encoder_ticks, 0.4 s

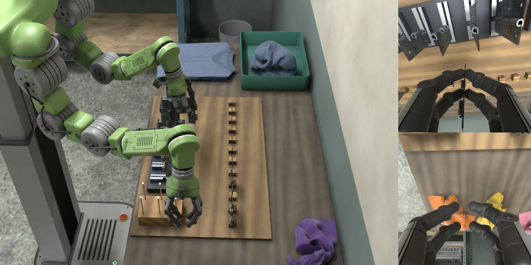R joints 28 8 72 37 42 -143 22, 508 -489 218, 0 -26 -97, 100 1 0, 13, tips 18 -15 146, 18 14 147, -18 15 147, -18 -14 147. L joints -25 -18 73 72 116 147 44, 485 26 194, 26 -4 -96, 18 98 1, 0, tips 19 6 146, 18 -6 146, -18 -8 146, -18 7 146. Torso joints 761. Base. Camera 611 -1375 1369, -4 73 -68, 100 5 -2
2366,2143,2873,2474,2531,416,2302,13,18,-15,146,18,14,147,-18,15,147,-18,-14,147,1758,1844,2883,2864,3370,3717,2543,0,19,6,146,18,-6,146,-18,-8,146,-18,7,146,761,0,0,2048

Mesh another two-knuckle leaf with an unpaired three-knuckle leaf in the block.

2366,2144,2872,2474,2530,417,2302,13,18,-14,146,18,14,147,-18,14,147,-18,-14,147,1634,1626,2955,3022,3225,3820,2669,0,19,3,145,18,-2,144,-18,-3,145,-18,2,145,761,0,0,2048
